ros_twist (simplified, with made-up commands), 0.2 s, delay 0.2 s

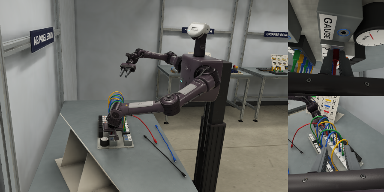R 497 -309 346, 44 76 -47, 87 -50 0, 33. L 609 52 59, 4 -70 -71, 100 7 -1, 12. Base. Camera 705 1451 742, -20 -93 -30, -98 19 5

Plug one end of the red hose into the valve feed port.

right_twist: {linear: {x: 0.000, y: 0.000, z: 0.000}, angular: {x: 0.00, y: 0.00, z: 0.00}}
right_gripper: {position: 0.033}
left_twist: {linear: {x: 0.000, y: 0.000, z: 0.000}, angular: {x: 0.00, y: 0.00, z: 0.00}}
left_gripper: {position: 0.000}
cmd_vel: {linear: {x: 0.000, y: 0.000}, angular: {z: 0.00}}
